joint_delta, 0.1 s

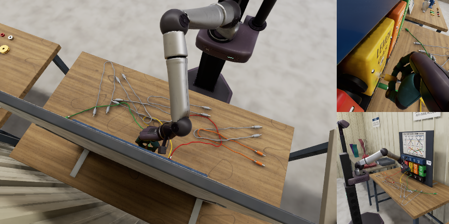R joints 27 66 49 73 83 -71 -35, 721 -112 140, 41 0 -91, 0 -100 0, 3, tips 18 34 106, 19 57 108, 6 46 63, -11 44 55, -22 43 50. Torso joints 701. Base. Camera 837 43 998, -34 -14 -93, -39 92 0

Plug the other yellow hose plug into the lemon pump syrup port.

R497501497499489508522497t502510495i502490494m500500500r500500501l500499501 B500500500
